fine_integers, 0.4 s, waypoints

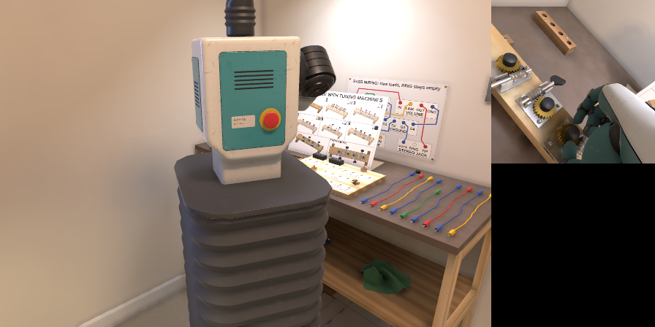R 677 -216 64, 5 3 -100, 70 -72 2, 13, tips 17 27 107, 18 67 108, 6 43 74, -10 40 66, -21 39 59. Base. Camera -743 209 510, 90 -26 -35, -29 -96 -2
67656,-21612,6417,-29030,-11789,-950,1341,1686,2663,10675,1783,6692,10783,613,4318,7404,-1005,4047,6605,-2118,3857,5897,0,0,0

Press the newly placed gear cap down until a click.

67502,-21801,7825,-29078,-11801,-68,519,1786,3163,10675,1829,5973,10795,613,4320,7417,-1015,4032,6590,-2102,3859,5947,2,0,-1
